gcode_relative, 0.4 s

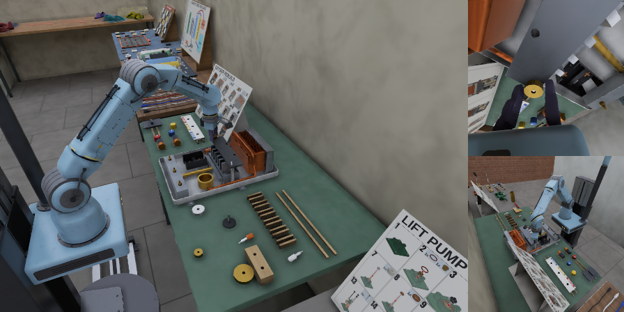R 605 228 104, 0 0 -100, -67 -75 0, 35. Base. Camera 284 -844 772, 30 77 -57, 92 -38 -3

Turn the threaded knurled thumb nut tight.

G91 G1 X8.3 Y0.4 Z0.4 A-0.1 B-0.1 C29.7 S35.3
